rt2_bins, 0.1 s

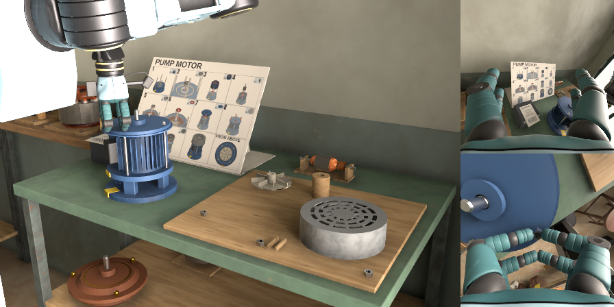R 321 5 161, 0 -1 -100, -62 -79 1, 8, tips 19 -12 108, 19 12 108, -19 6 108, -19 -6 108. L 412 367 403, 80 -60 -7, -55 -77 32, 112, tips 19 66 131, 19 -66 131, -19 -66 131, -19 66 131. Base. Camera -441 -784 472, 80 51 -32, 54 -84 -1

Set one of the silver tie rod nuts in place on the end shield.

0 128 128 128 128 128 126 255 128 128 128 128 128 128 128 128 128 128 128 128 128 128 128 128 128 128 0 128 128 128 128 128 128 128 128 128 128 128 128 128 128 128
